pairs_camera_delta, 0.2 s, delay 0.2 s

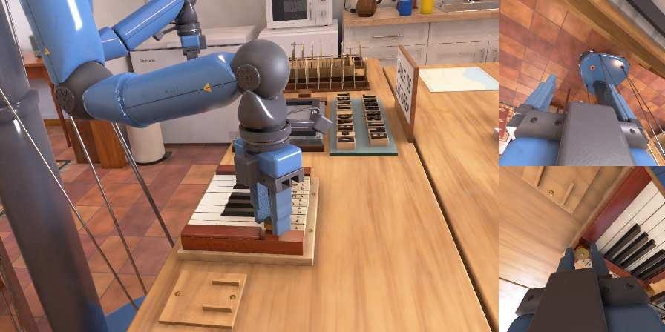R 34 79 628, 9 90 44, -58 -31 75, 33. L -161 -264 1244, 9 90 43, 17 41 -90, 94. Base. Camera 1294, -9 -90 -43

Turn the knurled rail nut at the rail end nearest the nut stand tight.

R: position x=-1 y=-7 z=-3 rotation rx=+0.0 ry=-0.1 rz=+0.0 grip=-1 | base forward=+0 left=+0 turn_left=+0.0
